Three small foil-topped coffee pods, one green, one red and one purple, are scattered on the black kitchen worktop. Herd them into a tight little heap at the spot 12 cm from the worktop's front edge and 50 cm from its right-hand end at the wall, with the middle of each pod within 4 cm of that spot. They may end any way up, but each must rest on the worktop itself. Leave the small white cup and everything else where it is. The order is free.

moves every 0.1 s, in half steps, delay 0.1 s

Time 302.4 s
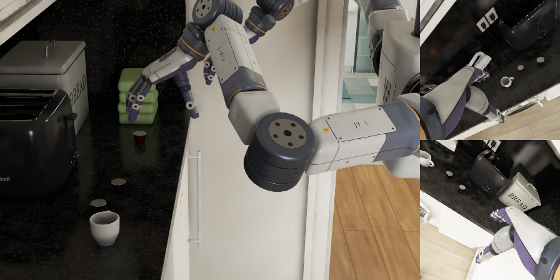C523 R514640673500600500400500502096t515488623i521606624m504606625r487607622l472604602e601573725 L480624569500600500600500498096t515512623i521394624m504394625r487393622l472396602e530615499

hold
B500500503
B500501512
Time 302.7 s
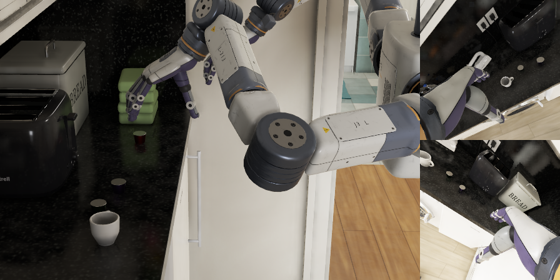C523 R514640673500600500400500502096t515488623i521606624m504606625r487607622l472604602e601573725 L480624569500600500600500498096t515512623i521394624m504394625r487393622l472396602e530615499

B500501525
B500502537
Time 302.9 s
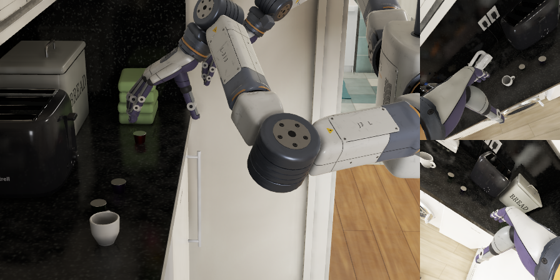C523 R511640669500600500400500499096t515488623i521606624m504606625r487607622l472604602e597573723 L481624564500600500600500501096t515512623i521394624m504394625r487393622l472396602e534615496

B500502548
B500503557
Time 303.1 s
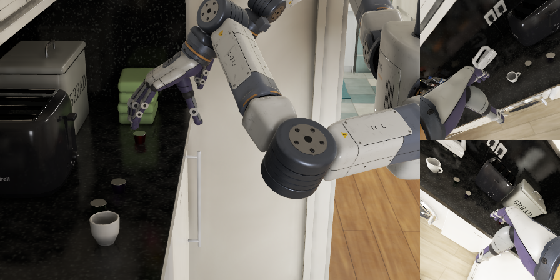C523 R506640660500600500400500491096t515488623i521606624m504606625r487607622l472604602e587573721 L483624553500600500600500508096t515512623i521394624m504394625r487393622l472396602e541615489

B500503565
B501504570
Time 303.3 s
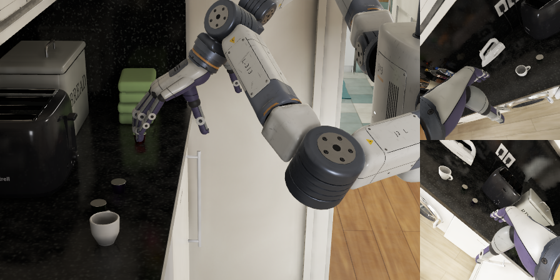C523 R500640647500600500402500482096t515488623i521606624m504606625r487607622l472604602e575573716 L488624539500600500598500518096t515512623i521394624m504394625r487393622l472396602e551615481

B501504575
B501504577
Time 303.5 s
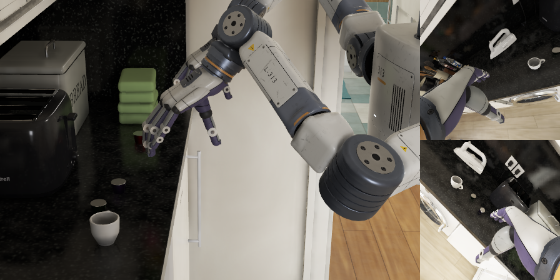C523 R494640632500600500404500471096t515488623i521606624m504606625r487607622l472604602e561573708 L494624523500600500596500529096t515512623i521394624m504394625r487393622l472396602e564615472

B501504577
B501504574
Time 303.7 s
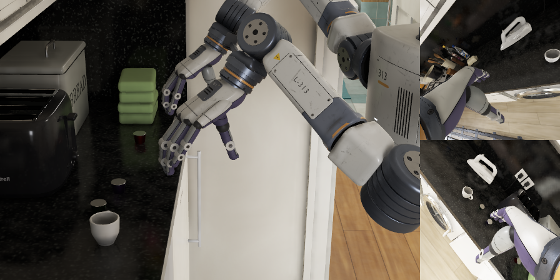C523 R491640615500600500409500460096t515488623i521606624m504606625r487607622l472604602e548573699 L503624506500600500592500540096t515512623i521394624m504394625r487393622l472396602e579615465

B502503569
B502502562
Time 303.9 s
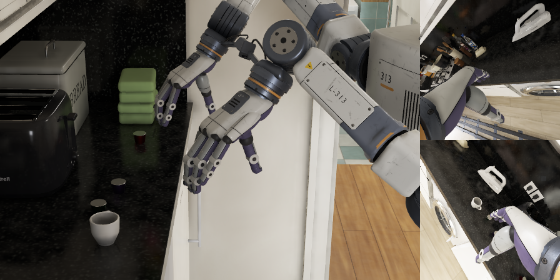C523 R489640600500600500413500450096t515488623i521606624m504606625r487607622l472604602e537573689 L513624493500600500587500550096t515512623i521394624m504394625r487393622l472396602e592615460

B501502554
B501502544
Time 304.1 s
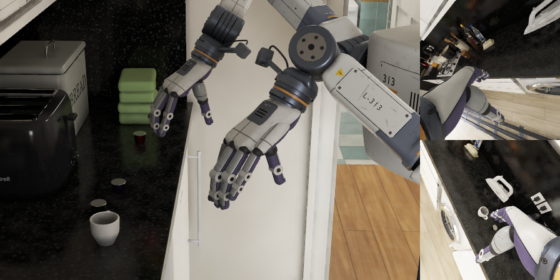C523 R488640588500600500418500443096t515488623i521606624m504606625r487607622l472604602e528573681 L522624483500600500582500557096t515512623i521394624m504394625r487393622l472396602e604615457

B501501533
B501501522
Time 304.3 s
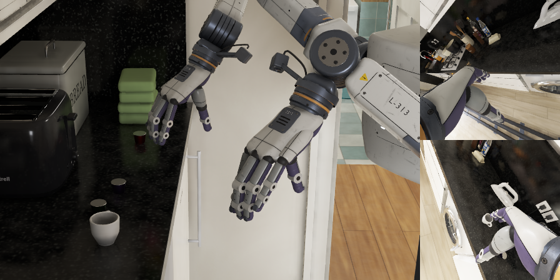C523 R489640580500600500421500439096t515488623i521606624m504606625r487607622l472604602e524573675 L528624478500600500579500561096t515512623i521394624m504394625r487393622l472396602e611615456

B500501510
hold
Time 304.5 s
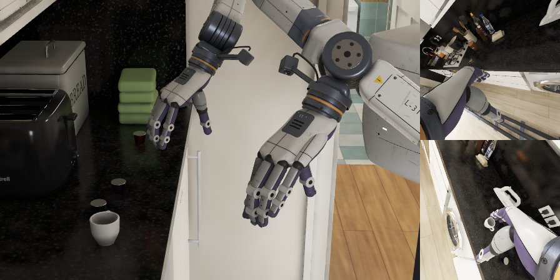C523 R489640577500600500422500437096t515488623i521606624m504606625r487607622l472604602e522573673 L530624475500600500578500563096t515512623i521394624m504394625r487393622l472396602e613615455

hold
hold
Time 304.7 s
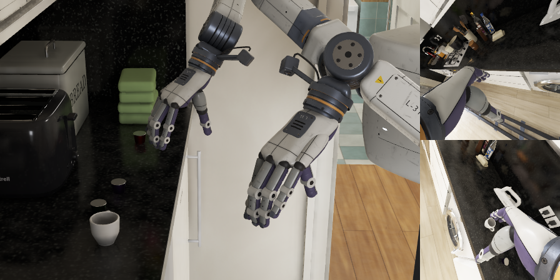C523 R489640578500600500422500437096t515488623i521606624m504606625r487607622l472604602e522573673 L530624476500600500578500563096t515512623i521394624m504394625r487393622l472396602e613615455

hold
hold
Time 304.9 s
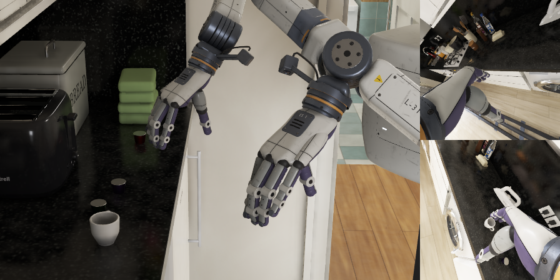C523 R489640578500600500422500437096t515488623i521606624m504606625r487607622l472604602e522573673 L529624476500600500578500563096t515512623i521394624m504394625r487393622l472396602e613615455

hold
Ri499500500m500495500r500499500
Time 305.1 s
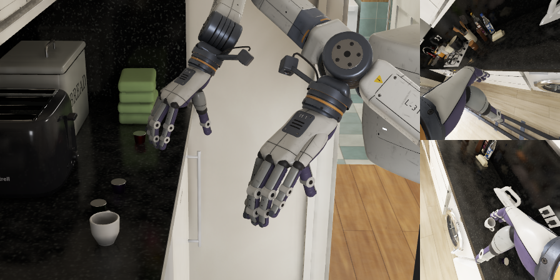C523 R489640577500600500422500437096t515488623i521606624m504606625r487607622l472604602e522573673 L530624476500600500578500563096t515512623i521394624m504394625r487393622l472396602e613615455

Ri497500500m500471496r500482501l500495503
Ri495500500m501447477r501452490l503467506
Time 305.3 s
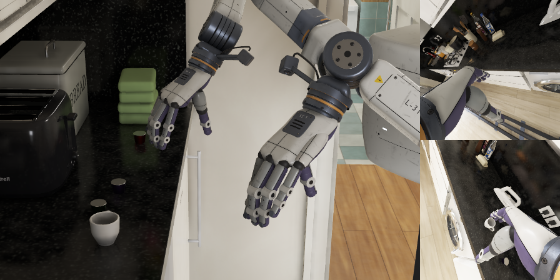C523 R489640577500600500422500437096t515488623i520606624m504595625r487601622l472603603e522573673 L530624476500600500578500563096t515512623i521394624m504394625r487393622l472396602e613615455

Rm502449460r502439461l507440489
Ri497500500m502471456r502458450l507444459
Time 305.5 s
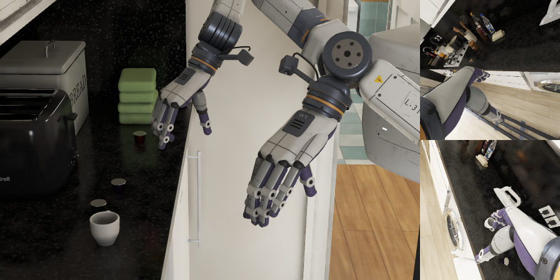C523 R489640578500600500422500437076t515488623i517604624m505553602r488555608l476566607e522573673 L530624476500600500578500563096t515512623i521394624m504394625r487393622l472396602e613615455

Rl502473455
Rm500499490r501498482l501496474
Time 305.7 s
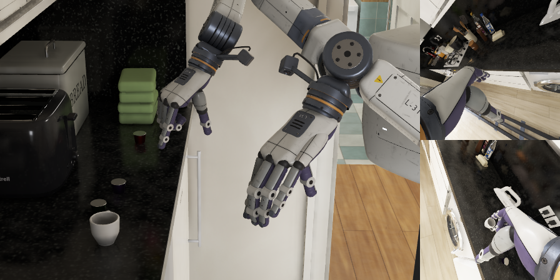C523 R489640577500600500422500437072t515488623i515605624m506544576r490540572l478538566e522573673 L530624476500600500578500563096t515512623i521394624m504394625r487393622l472396602e613615455

Rm500499497l500501491
Rt500504501i500493501r500500495l501500496
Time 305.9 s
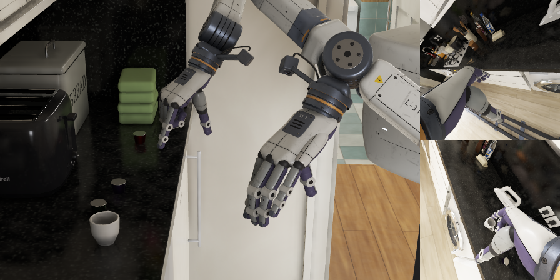C523 R489640577500600500422500437072t515488623i515605624m506544575r490540568l479539563e522573673 L530624476500600500578500563096t515512623i521394624m504394625r487393622l472396602e613615455

R495506508500502500500t500512501i500484501
R487514517500506500500t500514501i500485501
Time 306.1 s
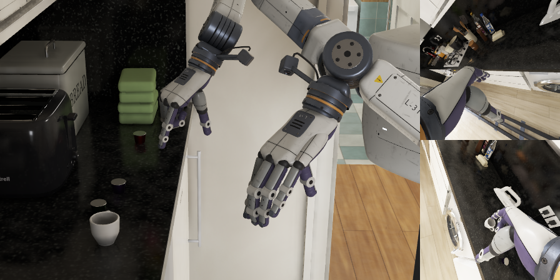C523 R488640578500600500422500437062t515493624i515596625m506543574r490540566l479539560e522574674 L530624476500600500578500563096t515512623i521394624m504394625r487393622l472396602e613615455

R474526534500512500500t500513500i500487500
R461536547500518500500t500512500i500487500
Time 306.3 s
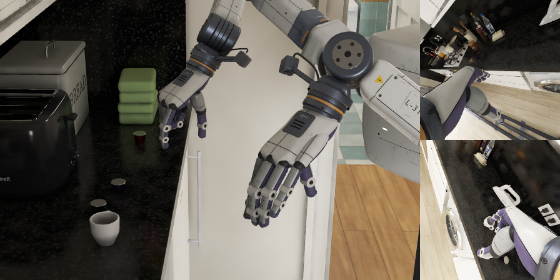C523 R485643582500600500419500442045t515504624i515585625m506543574r490540566l479539560e522576676 L530624476500600500578500563096t515512623i521394624m504394625r487393622l472396602e613615455

R450546561500524500500t500513500i500488500
R444554570500526500500t500513500i500488500
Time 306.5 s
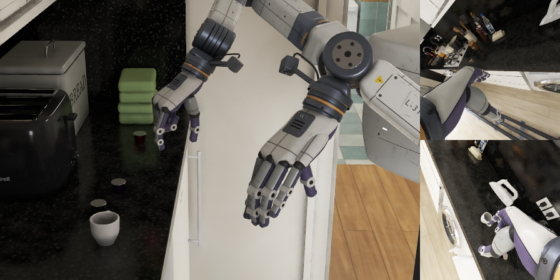C523 R481647587500600500415500447036t515510624i515578625m506543574r490540566l479539560e523582679 L530624476500600500578500563096t515512623i521394624m504394625r487393622l472396602e613615455

R441556574500526500500t500511500i500488500e514536529
R441556574500528500500t500509500i500488500
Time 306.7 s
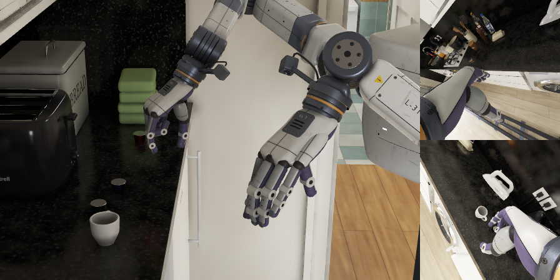C523 R475653594501600499411500455024t515518624i515571625m506543574r490540566l479539560e524586683 L530624476500600500578500563096t515512623i521394624m504394625r487393622l472396602e613615455

R441556576502528502500t500509500i500493500
R443558576502528502500t500510500i500495500
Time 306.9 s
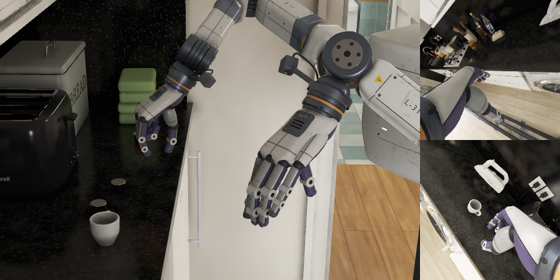C523 R469658601501600499407500464016t515523625i515565625m506543574r490540566l479539560e525587684 L530624476500600500578500563096t515512623i521394624m504394625r487393622l472396602e613615455

R441558576502528502500t500502499i500496499
R441558574500528500500t501511497i502485496m500500498r500500498l500501498
